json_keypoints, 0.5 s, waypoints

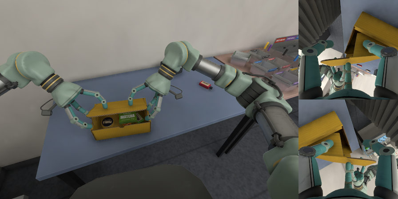R 460 -61 139, -24 58 -78, -58 56 59, 83, tips 0 -50 147, 43 25 147, -43 25 147. L 463 120 140, -25 -58 -78, 59 54 -60, 83, tips 0 50 147, 42 -25 147, -43 -25 147. Base. Camera 107 -16 523, 71 -14 -68, -19 -98 0
{"right": {"points": [488.6, -130.7, 232.7, 490.5, -89.6, 108.7, 430.3, -32.0, 170.1], "thumb": [0.0, -50.0, 146.5], "index": [42.9, 24.8, 146.7], "middle": [-42.8, 25.1, 146.5]}, "left": {"points": [493.0, 189.2, 233.4, 493.1, 148.0, 109.6, 432.1, 92.2, 170.9], "thumb": [0.0, 49.9, 146.5], "index": [42.5, -25.1, 146.7], "middle": [-42.5, -24.6, 146.6]}, "base": [0.0, 0.0, 0.000]}

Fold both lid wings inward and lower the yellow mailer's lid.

{"right": {"points": [471.6, -120.9, 224.9, 497.0, -92.0, 100.2, 419.4, -37.1, 139.6], "thumb": [0.0, -50.8, 146.7], "index": [42.8, 24.6, 146.7], "middle": [-41.6, 25.3, 146.8]}, "left": {"points": [475.8, 179.4, 225.9, 500.6, 149.6, 101.2, 421.6, 96.5, 140.8], "thumb": [0.0, 50.3, 146.8], "index": [43.1, -25.2, 146.6], "middle": [-41.6, -24.8, 146.5]}, "base": [0.1, 0.4, 0.000]}
